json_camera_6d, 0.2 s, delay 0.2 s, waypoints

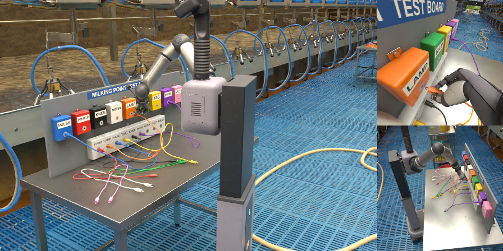R -272 -61 1974, -57 68 46, 61 -3 79, 2, tips 10 29 105, 14 51 106, 6 38 52, -8 36 47. Base. Camera 1530, 0 -95 -30
{"arm": {"position": [-0.272, -0.061, 1.974], "rotation": [-0.549, -0.737, 0.396, 0.610, -0.029, 0.792], "gripper": 0.002, "thumb": [0.010, 0.029, 0.105], "index": [0.014, 0.051, 0.106], "middle": [0.006, 0.038, 0.052], "ring": [-0.008, 0.036, 0.047]}, "base": [0.000, 0.000, 0.000]}

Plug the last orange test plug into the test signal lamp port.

{"arm": {"position": [-0.271, -0.061, 1.974], "rotation": [-0.549, -0.736, 0.396, 0.610, -0.029, 0.792], "gripper": 0.000, "thumb": [0.015, 0.043, 0.100], "index": [0.016, 0.037, 0.102], "middle": [0.006, 0.038, 0.052], "ring": [-0.008, 0.036, 0.047]}, "base": [0.000, 0.000, 0.000]}
